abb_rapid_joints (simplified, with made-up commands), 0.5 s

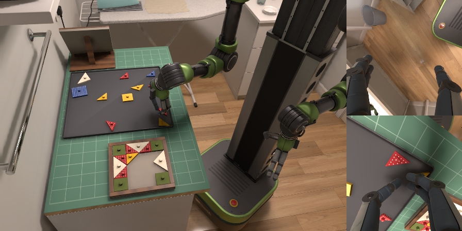R joints -6 -9 118 -42 -106 -101, 401 -255 59, 1 0 -100, -7 100 0, 10, tips 0 -14 145, 12 13 146, -12 13 146. L joints -10 -43 135 0 -109 28, 212 239 21, 37 24 -90, -89 -20 -41, 126, tips 0 75 145, 12 -74 147, -12 -74 147. Torso joints 658. Base. Camera 895 369 870, -47 -50 -73, -76 64 5
T_ROB_R: MoveAbsJ [-6.4,-8.7,118.3,-41.8,-105.9,-100.7], v10, fine, tool0;
T_ROB_R: g_MoveTo 10.0;
T_ROB_R: Set_thumb [0.0,-14.1,145.2];
T_ROB_R: Set_index [11.5,13.0,146.2];
T_ROB_R: Set_middle [-11.5,13.0,146.4];
T_ROB_L: MoveAbsJ [-10.4,-43.0,134.5,0.0,-108.7,28.1], v10, fine, tool0;
T_ROB_L: g_MoveTo 126.1;
T_ROB_L: Set_thumb [0.0,75.2,145.4];
T_ROB_L: Set_index [11.5,-74.1,146.5];
T_ROB_L: Set_middle [-11.5,-74.1,146.5];
Set_torso [657.7];
Set_base [0.0,0.0,0.0];

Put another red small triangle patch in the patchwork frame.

T_ROB_R: MoveAbsJ [-3.3,-12.4,119.3,-42.1,-110.0,-92.4], v100, fine, tool0;
T_ROB_R: g_MoveTo 10.2;
T_ROB_R: Set_thumb [0.0,-14.2,145.2];
T_ROB_R: Set_index [11.5,12.6,146.2];
T_ROB_R: Set_middle [-11.5,13.2,146.3];
Set_base [0.2,0.0,0.0];
